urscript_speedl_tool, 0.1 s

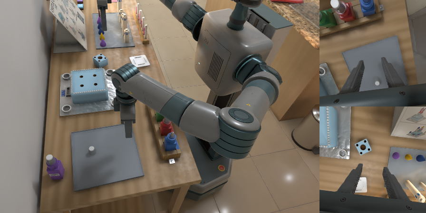R -231 699 1149, 0 100 0, -20 0 98, 56. L -51 746 527, 1 100 1, 12 1 -99, 48. Base. Camera 1767, 7 75 65, 100 -9 0

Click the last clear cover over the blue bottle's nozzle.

speedl(in_tool([0.000, 0.000, 0.000, 0.00, 0.00, 0.00]), a=5) # right
rq_move(143) # right
speedl(in_tool([-0.229, -0.020, 0.040, -0.04, -0.01, -0.33]), a=5) # left
rq_move(162) # left
set_base([0.000, 0.000, 0.00])
